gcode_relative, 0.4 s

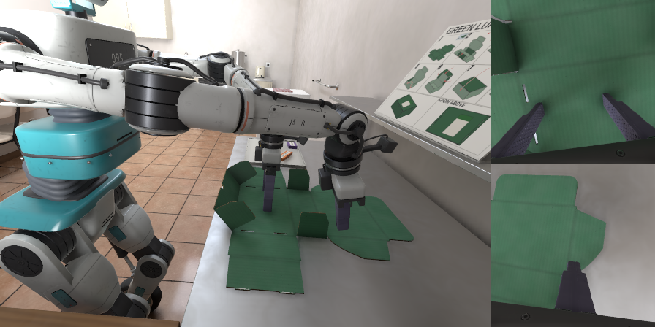R 699 -136 58, 25 20 -95, -1 -98 -20, 0. L 533 38 15, 0 0 -100, -1 -100 0, 105. Camera 479 -612 398, -2 92 -39, 100 5 5

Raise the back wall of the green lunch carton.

T1 G91 G1 X-15.4 Y0.9 Z3.8
T2 G91 G1 X0.0 Y0.0 Z0.0 A0.0 B0.0 C0.0 S105.0
